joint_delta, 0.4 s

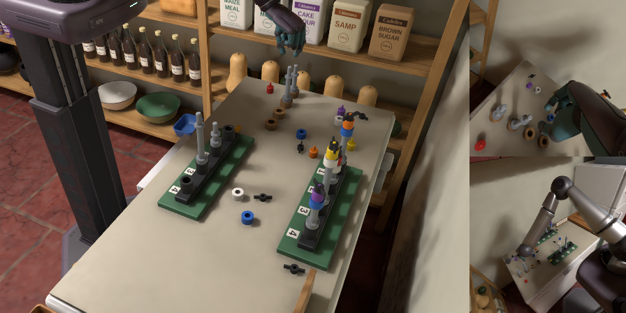R joints -10 63 45 101 66 -55 -60, 493 323 201, 3 0 -100, 100 5 3, 12, tips 15 28 124, 15 66 125, 7 44 74, -10 40 66, -21 39 59. Torso joints 931. Base. Camera 870 -681 739, -36 66 -66, 88 48 0

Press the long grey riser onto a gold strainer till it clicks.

R473547480466466500529501t500500500i500499500m500500500r500500500l500500499 B500500500
